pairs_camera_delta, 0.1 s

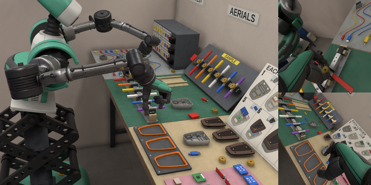R 52 54 1063, -3 90 42, 75 -26 61, 32, tips 15 14 125, 15 79 125, 7 44 74, -10 40 66, -21 39 59. L -43 -93 1603, -4 91 41, 97 14 -21, 16, tips 15 -30 124, 24 -59 126, 6 -62 125, -10 -43 56, -22 -42 51. Base. Camera 670, 4 -91 -42

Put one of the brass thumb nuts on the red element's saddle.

R: position x=+0 y=+0 z=+0 grip=-1 thumb thumb_x=+0 thumb_y=+1 thumb_z=+0 index index_x=+0 index_y=+0 index_z=+0 middle middle_x=+0 middle_y=+0 middle_z=-1 ring ring_x=+0 ring_y=+0 ring_z=+0 little little_x=+0 little_y=+0 little_z=-1 | L: position x=+1 y=+2 z=-1 rotation rx=+0.7 ry=-2.1 rz=-1.4 grip=-15 thumb thumb_x=+0 thumb_y=-6 thumb_z=-1 index index_x=-1 index_y=+3 index_z=-1 middle middle_x=+0 middle_y=+2 middle_z=-1 ring ring_x=+0 ring_y=+0 ring_z=+0 little little_x=+1 little_y=+0 little_z=+0 | base forward=+0 left=+0 turn_left=+0.0
